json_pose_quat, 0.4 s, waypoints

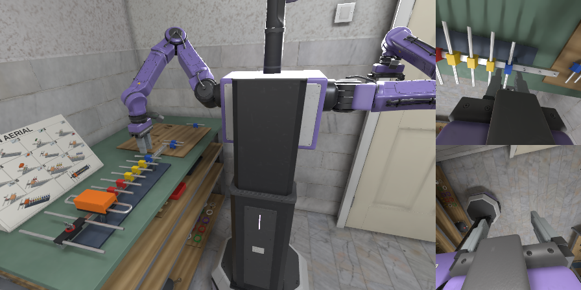R 322 -442 1067, 0 0 -100, 0 -100 0, 94. L -75 496 918, 0 0 -100, 100 2 0, 30. Base. Camera -732 -41 1315, 85 28 -45, 28 -96 -5
{"right": {"position": [0.322, -0.442, 1.067], "rotation": [0.001, 1.000, 0.001, 0.001], "gripper": 0.094}, "left": {"position": [-0.075, 0.496, 0.918], "rotation": [0.001, 0.699, 0.716, 0.001], "gripper": 0.030}, "base": [0.000, 0.000, 0.000]}

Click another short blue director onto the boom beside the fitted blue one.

{"right": {"position": [0.322, -0.442, 1.066]}, "left": {"rotation": [-0.001, 0.702, 0.712, -0.004]}, "base": [0.008, 0.000, 0.000]}
